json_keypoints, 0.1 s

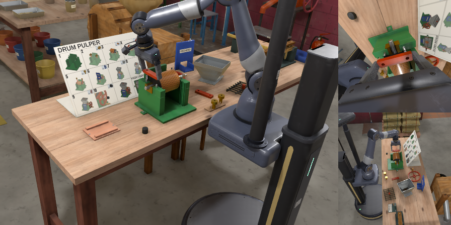R 417 261 188, 0 -26 -96, 100 -2 0, 94. Base. Camera -574 1117 775, 61 -60 -51, -68 -74 6
{"arm": {"points": [417.7, 292.6, 304.2, 360.4, 261.8, 188.5, 474.0, 259.9, 188.5]}, "base": [0.0, 0.0, 0.000]}

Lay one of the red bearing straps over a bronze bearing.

{"arm": {"points": [418.6, 291.0, 297.4, 366.2, 261.5, 181.3, 470.0, 259.7, 181.3]}, "base": [0.0, 0.1, 0.000]}
